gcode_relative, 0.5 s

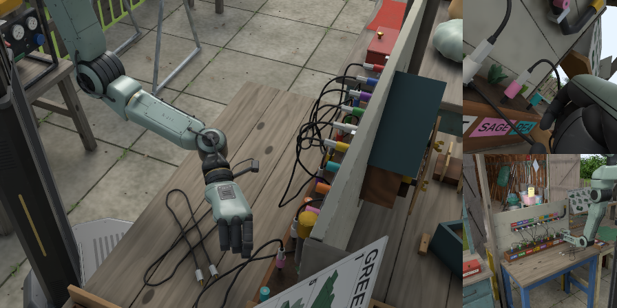R 370 -566 90, -8 -56 -82, -2 -83 56, 11, tips 22 35 128, 24 77 129, 8 52 89, -14 49 79. Base. Camera 163 -1175 980, 21 70 -68, 96 -29 0

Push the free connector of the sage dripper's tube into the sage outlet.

G91 G1 X-3.3 Y-19.5 Z-26.1 A0.0 B0.0 C0.0 S10.7
M100 (thumb) 0.1 -1.0 1.4
M100 (index) 0.1 1.3 1.7
M100 (middle) 0.0 0.6 1.2
M100 (ring) 1.0 0.0 0.4
